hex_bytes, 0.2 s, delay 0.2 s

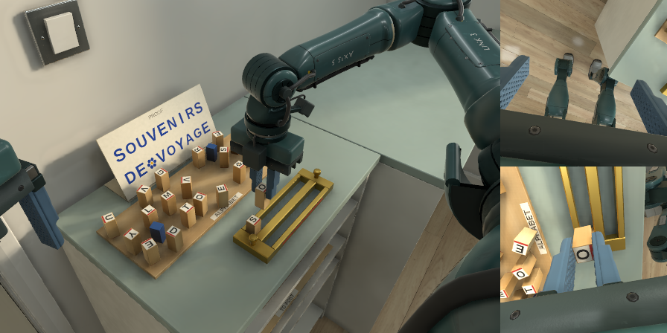R 37 456 465, 1 100 0, 82 -1 -57, 19. L -200 275 158, 0 100 0, 39 0 92, 110. Base. Camera 558, 2 66 75, 100 -3 0

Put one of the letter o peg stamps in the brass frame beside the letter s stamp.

800800800800800800DCD800800800800800800000800800800
